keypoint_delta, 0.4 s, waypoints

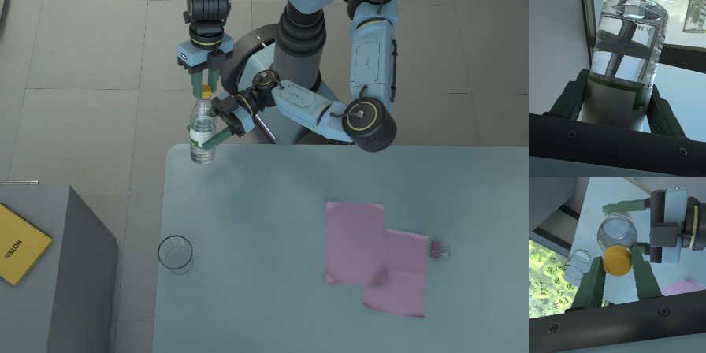R -100 994 611, -8 93 -37, 74 30 60, 30. L -119 1119 557, -79 8 -61, 57 -26 -78, 60. Camera 1244, 3 93 38, 100 -3 0

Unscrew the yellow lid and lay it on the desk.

R500499500524498489475503510 L500500500497500504503498498
